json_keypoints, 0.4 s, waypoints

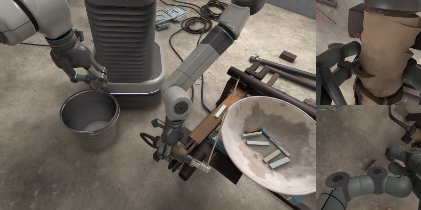R 653 -57 639, -7 15 -99, 5 99 14, 0, tips 0 27 101, 12 33 146, -12 33 146. L 730 190 357, 30 -5 -95, -75 60 -27, 29, tips 0 33 145, 12 -17 145, -12 -10 145. Camera 1063 94 1047, -64 8 -76, 5 100 6
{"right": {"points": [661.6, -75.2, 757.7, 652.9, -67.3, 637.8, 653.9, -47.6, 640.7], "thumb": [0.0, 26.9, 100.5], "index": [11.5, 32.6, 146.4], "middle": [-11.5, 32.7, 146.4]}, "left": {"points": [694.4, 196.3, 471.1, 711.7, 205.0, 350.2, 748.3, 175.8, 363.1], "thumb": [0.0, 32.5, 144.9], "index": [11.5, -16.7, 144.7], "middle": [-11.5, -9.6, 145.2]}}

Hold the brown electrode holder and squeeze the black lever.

{"right": {"points": [643.4, -111.9, 742.0, 619.3, -71.8, 631.0, 622.4, -53.1, 639.0], "thumb": [0.0, 27.9, 103.4], "index": [11.5, 32.2, 147.2], "middle": [-11.5, 32.2, 147.2]}, "left": {"points": [681.9, 185.1, 478.2, 713.4, 207.1, 363.3, 740.3, 189.7, 372.2], "thumb": [0.0, 18.7, 142.3], "index": [11.5, -11.8, 144.0], "middle": [-11.5, -3.5, 144.2]}}
